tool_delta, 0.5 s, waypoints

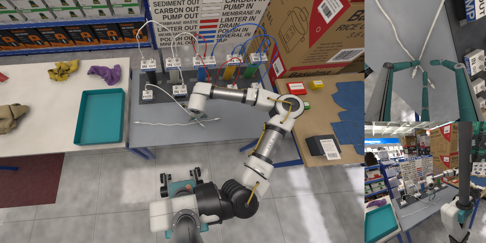R 97 907 389, 11 97 22, 76 -22 61, 32, tips 0 -23 199, 19 11 199, -20 11 200. Base. Camera 1737, 0 93 36, 100 0 0

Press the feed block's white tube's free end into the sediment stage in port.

R415514506527491479500t500499500i500500500m500500500 B500500500
